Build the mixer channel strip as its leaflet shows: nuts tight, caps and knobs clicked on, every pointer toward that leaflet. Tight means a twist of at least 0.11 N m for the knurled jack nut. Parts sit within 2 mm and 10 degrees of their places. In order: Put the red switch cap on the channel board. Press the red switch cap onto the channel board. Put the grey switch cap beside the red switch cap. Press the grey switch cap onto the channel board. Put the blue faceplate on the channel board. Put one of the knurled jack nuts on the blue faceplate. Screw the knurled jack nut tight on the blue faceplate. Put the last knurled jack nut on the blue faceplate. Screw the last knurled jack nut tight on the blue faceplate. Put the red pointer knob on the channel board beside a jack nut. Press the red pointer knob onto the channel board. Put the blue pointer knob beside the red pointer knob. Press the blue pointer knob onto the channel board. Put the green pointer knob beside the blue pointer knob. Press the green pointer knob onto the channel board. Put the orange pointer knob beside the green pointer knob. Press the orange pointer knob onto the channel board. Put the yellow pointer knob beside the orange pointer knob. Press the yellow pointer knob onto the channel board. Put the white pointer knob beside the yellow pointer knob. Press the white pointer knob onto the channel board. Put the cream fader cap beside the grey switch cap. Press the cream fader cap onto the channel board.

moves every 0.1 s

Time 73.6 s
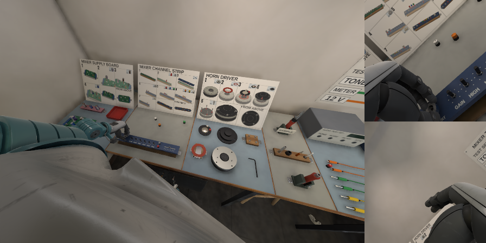C549 R622548268419490558558497581096t515488623i521606624m504606625e603590175 L422645346500600501474501403011t515468625i524442626m507441625e385571262 E535550

Lt499495498m500502499
Lt500498500i500501500m500501500
Lt500501500i500499500m500499500
Lt500501500i500498500m500498500
Lt500502500i500498500m500498500
Lt500502500i500498500m500497500
Lt500505500i499493500m500494500
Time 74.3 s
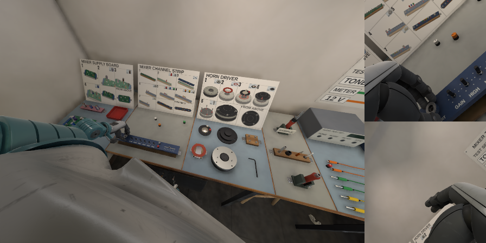C549 R622548268419490558558497581096t515488623i521606624m504606625e603590174 L422645346500600500474500403016t515471625i525439626m507439626e386571262 E535550

Li499493500m500493500
Lt500502500
Li500498499
hold
hold
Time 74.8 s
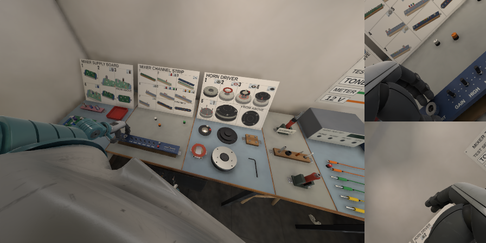C549 R622548268419490558558497581096t515488623i521606624m504606625e603590174 L422645346500600500474500403027t515474625i524432625m507432626e386571262 E535550

L500501501
L501501505
L501501509e502505507
L499501509e502505506
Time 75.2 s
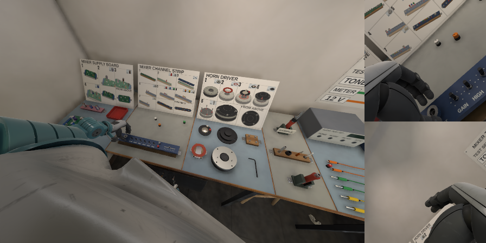C549 R622548268419490558558497581096t515488623i521606624m504606625e603590175 L422646348500600500474500403029t515477625i524432625m507432626e386571264 E535550

L496500509e502504505
L495500510t499496499e501502507
L497500511t499493498e500500509
L501500511t500492498e501502510
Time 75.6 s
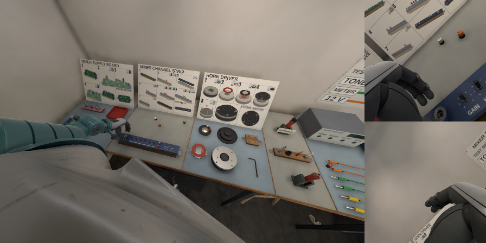C549 R622548268419490558558497581096t515488623i521606624m504606625e603590175 L420646352500600500474500403031t513478625i524432625m507432626e386572266 E535550

L505499510t501491498e502504509
L509499507t503492499e503505507
L512499504t505493499e504507504
L512500499e504507499
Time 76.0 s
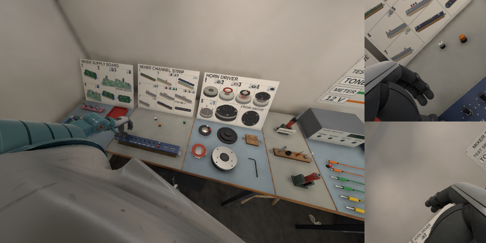C549 R622548268419490558558497581096t515488623i521606624m504606625e603590174 L424646354500600500474500403022t514469623i524432625m507432626e387574269 E535550

L510501493t505500501e503506495
L505500491t503502501e501502492
L501501490t502504501e500500491
L497501491t500506501e499498491
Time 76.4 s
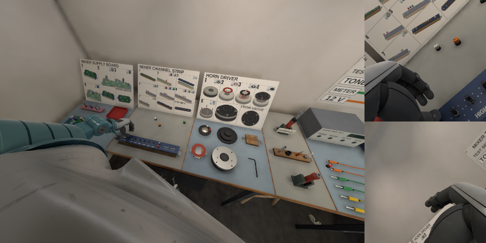C549 R622548268419490558558497581096t515488623i521606624m504606625e603590174 L426646351500600501474501403019t519466623i524432625m507432626e388575266 E535550

L494501492t498508502e498497492
L491501494t496510502e497495494
L489501496t494511502e497494497
L488502500t492510502e497494501
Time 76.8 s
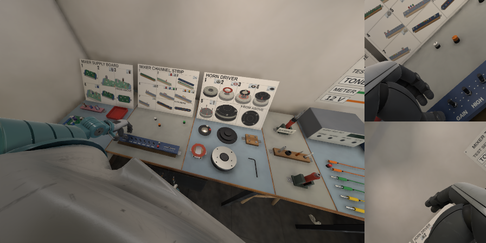C549 R622548268419490558558497581096t515488623i521606624m504606625e603590175 L423646349500600500474500403028t522475625i524432625m507432626e387574264 E535550

L488501505t489507501e497494505
L492500509500501500500t490501500e498496508
L496500510t493497499
L501500510t497496499
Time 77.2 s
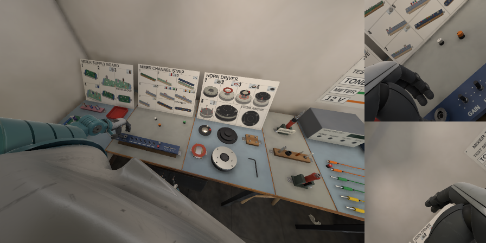C549 R622548268419490558558497581096t515488623i521606624m504606625e603590174 L421646352500600500474500404033t510480625i524432625m507432626e386572266 E535550

L504500509t500495499
L507500507t502495499
L510500503t504495499
L511500498t506495499
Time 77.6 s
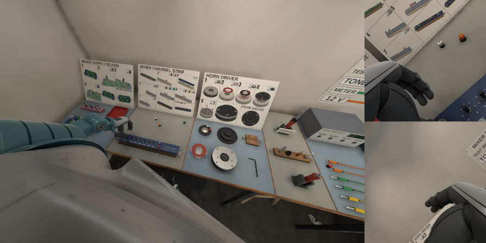C549 R622548268419490558558497581096t515488623i521606624m504606625e603590174 L424646354500600500473500404027t508474623i524432625m507432626e387574269 E535550

L511500494t508496500
L508500490t509499501
L503501488t509503502
L497502488t506506502
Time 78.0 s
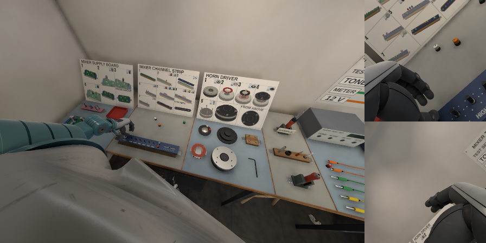C549 R622548268419490558558498581096t515488623i521606624m504606625e603590174 L426646351500600501473500404018t517465623i524432625m507432626e388575267 E535550

L494502490t503509502
L491502493t500511502
L490502496t496512502
L491502498t493512502
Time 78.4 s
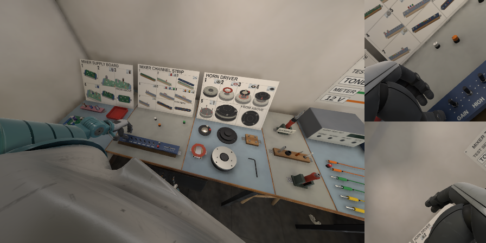C549 R622548268419490558558497581096t515488623i521606624m504606625e603590175 L423646349500600500474500404027t524474624i524432625m507432626e387574264 E535550

L494501499t491509501
Lt490503500
Lt491499500
Lt495497500
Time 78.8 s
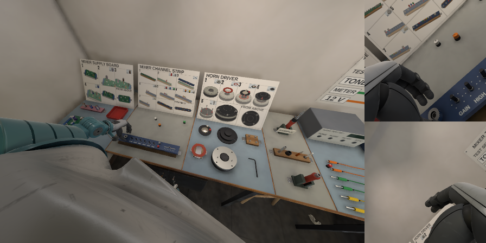C549 R622548268419490558558497581096t515488623i521606624m504606625e603590175 L423646349500600500474500404034t513481625i524432625m507432626e387573264 E535550

Lt497495500
L498501501t499494499
L496501503t500494499
L494501506t501493499
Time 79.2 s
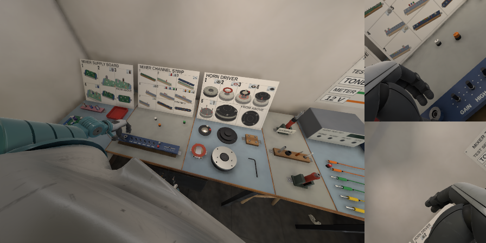C549 R622548268419490558558497581096t515488623i521606624m504606625e603590175 L422646349500600500474500404032t513479625i524432625m507432626e386573265 E535550

L495500509t501492499
L498500511t501491499
L503500511t502491499
L507500509t503492499
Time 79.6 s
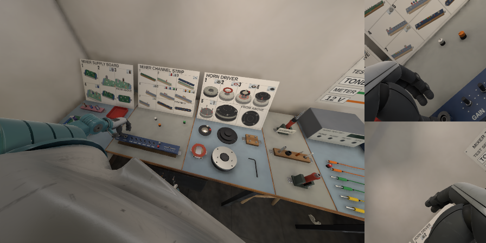C549 R622548268419490558558497581096t515488623i521606624m504606625e603590174 L421646353500600500474500404025t512472624i524432625m507432626e386572268 E535550

L510500505t504495499
L511500500t504499499
L510501495t503501500
L507501492t502503501
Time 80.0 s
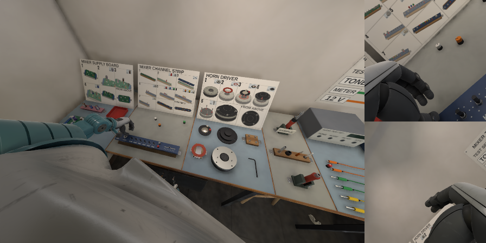C549 R622548268419490558558497581096t515488623i521606624m504606625e603590174 L425646353500600500474500404020t516468623i524432625m507432626e388575269 E535550

L503500491t502505501
L499500490t501507501
L495501490t500509502
L492501492t498511502
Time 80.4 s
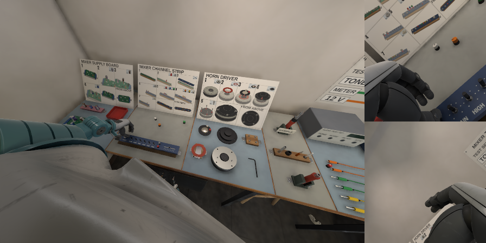C549 R622548268419490558558498581096t515488623i521606624m504606625e603590174 L425646350500600500474500404019t520467623i524432625m507432626e388575265 E535550

L490501495t495512502
L488502499t492512502
L488502502t490510502
L490501507t489504500
